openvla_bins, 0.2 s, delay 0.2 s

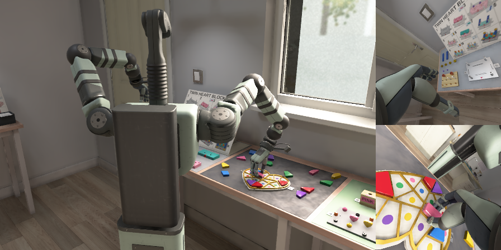R 321 221 1356, 1 95 32, -84 18 -51, 20, tips 12 21 105, 20 53 105, 5 54 106, -8 36 48. L -226 -118 1531, 2 95 31, -16 30 -94, 81, tips 13 10 103, 18 -89 104, 3 -89 105, -11 -90 102. Base. Camera 661, -2 -95 -31

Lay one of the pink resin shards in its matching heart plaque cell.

128 128 128 128 128 128 76 128 126 128 128 130 128 128 130 128 128 128 128 128 128 128 128 128 128 255 128 128 128 128 128 128 128 128 128 128 128 128 128 128 128
